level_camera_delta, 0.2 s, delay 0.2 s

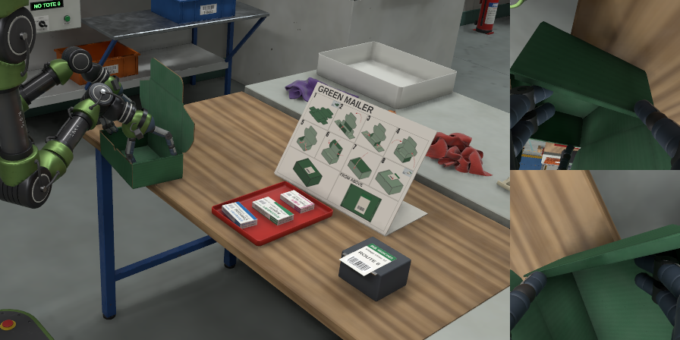R -223 900 1752, 40 92 0, -88 38 -27, 87, tips 0 -57 144, 12 46 147, -12 47 147. L -341 881 1937, 43 85 -32, 57 3 82, 79, tips 0 48 146, 12 -48 147, -12 -48 147. Base. Camera 1748, 3 46 89, 100 -7 0

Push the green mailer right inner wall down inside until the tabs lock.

R499501498499500497474t500521501i500490499m500489499 L503502502500500501501t500500500i500500500m500500500 B500500500
